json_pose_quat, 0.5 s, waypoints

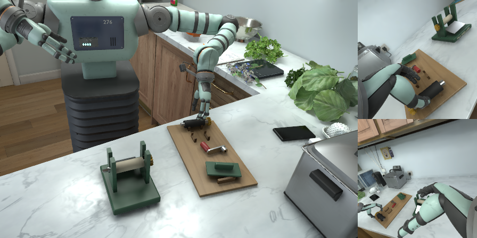R 427 -112 337, -17 80 -58, 98 16 -7, 81, tips 13 -10 103, 18 89 104, 3 90 105. L 419 289 75, 0 -21 -98, -100 4 -1, 44, tips 13 -11 104, 18 -68 105, 3 -68 105. Base. Camera 1148 -101 621, -75 33 -58, 34 94 10
{"right": {"position": [0.427, -0.112, 0.337], "rotation": [0.370, -0.587, -0.666, -0.274], "gripper": 0.081, "thumb": [0.013, -0.010, 0.103], "index": [0.018, 0.089, 0.104], "middle": [0.003, 0.090, 0.105]}, "left": {"position": [0.419, 0.289, 0.075], "rotation": [0.072, 0.690, -0.716, 0.075], "gripper": 0.044, "thumb": [0.013, -0.011, 0.104], "index": [0.018, -0.068, 0.105], "middle": [0.003, -0.068, 0.105]}, "base": [0.000, 0.000, 0.000]}

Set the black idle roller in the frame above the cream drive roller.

{"right": {"rotation": [0.370, -0.587, -0.666, -0.275]}, "left": {"position": [0.419, 0.285, 0.041], "rotation": [0.076, 0.693, -0.713, 0.074], "gripper": 0.035, "thumb": [0.013, -0.019, 0.104], "index": [0.018, -0.062, 0.105], "middle": [0.003, -0.064, 0.105]}}
